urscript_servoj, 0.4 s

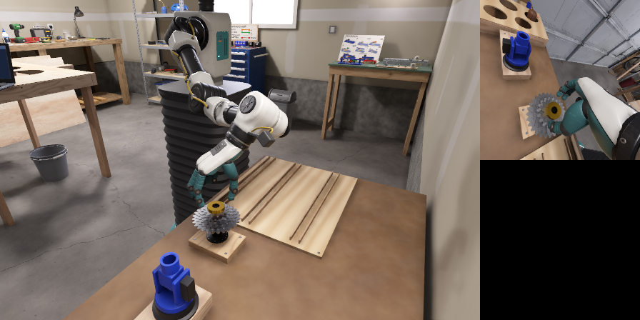R joints 49 29 46 -18 -107 104, 460 -596 925, 1 -2 -100, -66 -75 1, 56, tips 15 11 124, 24 82 125, 6 82 125, -10 40 66, -22 39 60. Torso joints 359. Base. Camera 801 -1041 1300, -47 76 -44, 85 52 0
servoj([0.8593, 0.5059, 0.8010, -0.3109, -1.8718, 1.8157])
rq_move(105)
set_thumb([0.015, 0.011, 0.124])
set_index([0.024, 0.082, 0.125])
set_middle([0.006, 0.082, 0.125])
set_ring([-0.010, 0.040, 0.066])
set_little([-0.022, 0.039, 0.060])
set_torso([0.359])
set_base([0.000, 0.000, 0.0000])

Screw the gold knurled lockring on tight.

servoj([0.6929, 0.5536, 1.1870, -0.2766, -1.9678, 1.6946])
rq_move(106)
set_index([0.024, 0.083, 0.125])
set_middle([0.006, 0.083, 0.125])
set_little([-0.021, 0.039, 0.060])
set_base([0.000, 0.000, 0.0002])
